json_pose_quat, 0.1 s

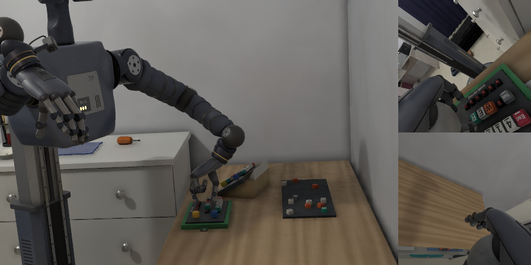R 435 -427 442, 0 0 -100, 100 0 0, 96, tips 15 -12 123, 21 106 124, 4 106 125, -13 107 122, -28 104 102. L 283 313 58, 9 -16 -98, 89 46 0, 20, tips 15 -23 124, 15 -71 125, 6 -43 72, -10 -41 64, -22 -39 58. Base. Camera 1296 -1282 675, -53 83 -21, 85 52 -7
{"right": {"position": [0.435, -0.427, 0.442], "rotation": [0.000, 0.707, 0.707, 0.000], "gripper": 0.096, "thumb": [0.015, -0.012, 0.123], "index": [0.021, 0.106, 0.124], "middle": [0.004, 0.106, 0.125], "ring": [-0.013, 0.107, 0.122], "little": [-0.028, 0.104, 0.102]}, "left": {"position": [0.283, 0.313, 0.058], "rotation": [0.077, 0.517, 0.851, -0.044], "gripper": 0.020, "thumb": [0.015, -0.023, 0.124], "index": [0.015, -0.071, 0.125], "middle": [0.006, -0.043, 0.072], "ring": [-0.010, -0.041, 0.064], "little": [-0.022, -0.039, 0.058]}, "base": [0.000, 0.000, 0.000]}

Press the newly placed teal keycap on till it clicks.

{"right": {"position": [0.436, -0.428, 0.442]}, "left": {"position": [0.273, 0.304, 0.060], "rotation": [0.022, 0.519, 0.854, -0.007], "thumb": [0.015, -0.022, 0.124], "middle": [0.006, -0.044, 0.073], "ring": [-0.010, -0.041, 0.065], "little": [-0.022, -0.039, 0.059]}}
